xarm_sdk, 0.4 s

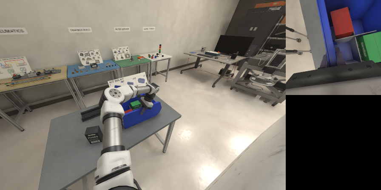R 728 -278 123, 0 49 -87, 100 0 0, 18. Base. Head -28 36. Camera 247 -41 685, 71 -38 -59, -47 -88 0
arm.set_servo_cartesian([728.5, -277.8, 123.3, 179.7, -29.5, 90.4])
arm.set_gripper_position(136)
base.move(0.0, 0.0, 0.0)
head.move(-28.0, 36.1)

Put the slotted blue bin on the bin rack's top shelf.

arm.set_servo_cartesian([727.5, -277.8, 162.6, 179.8, -29.9, 90.2])
arm.set_gripper_position(2)
base.move(0.1, 0.0, 0.0)
